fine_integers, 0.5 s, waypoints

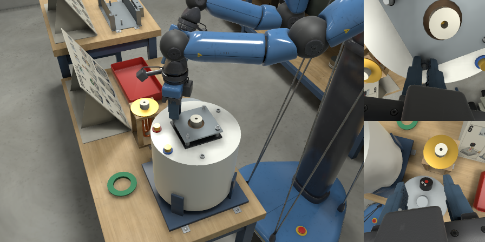R 464 -323 1013, 51 15 -85, 28 -96 0, 56. L 576 -117 1008, 0 -1 -100, 70 72 0, 12. Base. Camera 955 526 1691, -38 -61 -69, -85 52 1
46392,-32256,101310,-29152,-4174,-8385,5556,57606,-11673,100838,11840,29059,-69,1183,0,0,0

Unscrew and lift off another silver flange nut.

46406,-32215,101322,-29157,-4177,-8384,5556,57578,-11568,100795,12228,28944,-55,2683,-1,5,1
